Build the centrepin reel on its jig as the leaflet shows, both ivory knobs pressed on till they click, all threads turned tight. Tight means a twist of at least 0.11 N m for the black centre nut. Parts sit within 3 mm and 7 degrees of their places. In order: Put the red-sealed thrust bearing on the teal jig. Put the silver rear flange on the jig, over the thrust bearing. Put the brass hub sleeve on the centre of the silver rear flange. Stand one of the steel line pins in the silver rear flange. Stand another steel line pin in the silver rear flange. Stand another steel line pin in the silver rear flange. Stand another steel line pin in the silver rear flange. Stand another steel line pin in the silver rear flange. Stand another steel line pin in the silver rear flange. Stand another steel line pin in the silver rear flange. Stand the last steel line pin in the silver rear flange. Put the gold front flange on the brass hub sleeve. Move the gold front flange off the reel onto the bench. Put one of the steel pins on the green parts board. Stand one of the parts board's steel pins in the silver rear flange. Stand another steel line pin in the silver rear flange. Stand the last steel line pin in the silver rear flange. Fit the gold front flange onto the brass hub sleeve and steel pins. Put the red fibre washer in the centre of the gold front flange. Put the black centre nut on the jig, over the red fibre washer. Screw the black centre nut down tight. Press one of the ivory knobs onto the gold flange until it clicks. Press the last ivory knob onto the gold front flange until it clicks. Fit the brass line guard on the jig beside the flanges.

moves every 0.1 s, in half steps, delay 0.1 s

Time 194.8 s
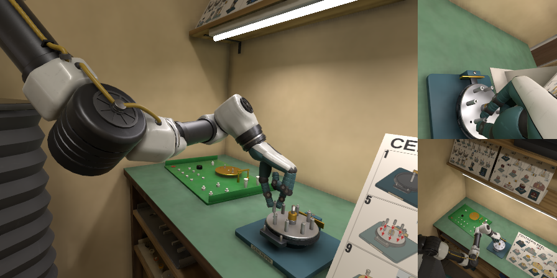C510 R538558376496598480598500481000t516537625i517555626m506545565r490542558l479541552e461511329

R498500500
hold
hold
hold
hold
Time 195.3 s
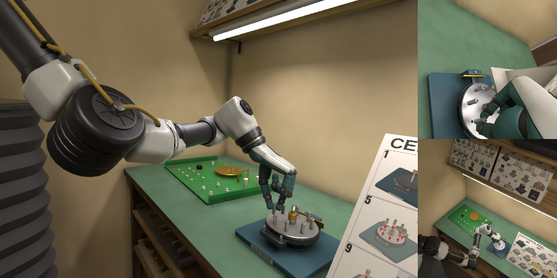C510 R538558376496598480598500481000t516537625i517555626m506545565r490542558l479541552e461511329

hold
R498496502
hold
R498496502
hold
Rt501508497i501491497
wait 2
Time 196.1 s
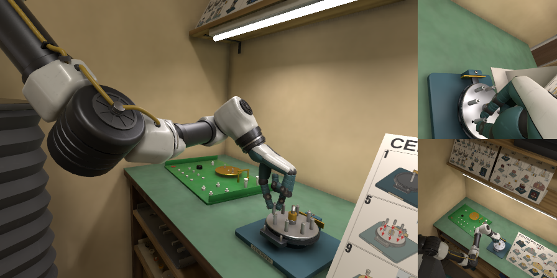C510 R538558376496598480598500481000t516537625i516555626m506545565r490542558l479541552e461511330

R498498500
R500500500
R500502500
R500502500
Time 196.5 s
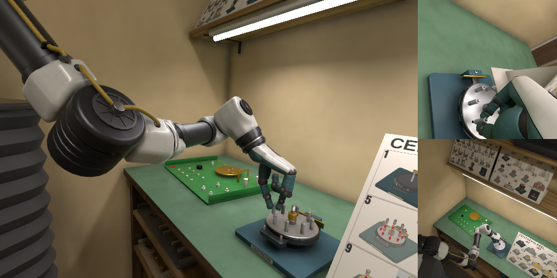C510 R539559376496598480598500481000t516537624i516555626m506545565r490542558l479541552e461512330

R498504500
R498506500
R498508500
R498506500
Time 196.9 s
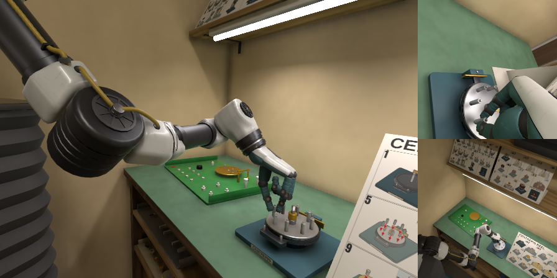C510 R539560376496598480598500481000t516537624i516555626m506545565r490542558l479541552e460512330

R498502500
hold
R498496500
hold
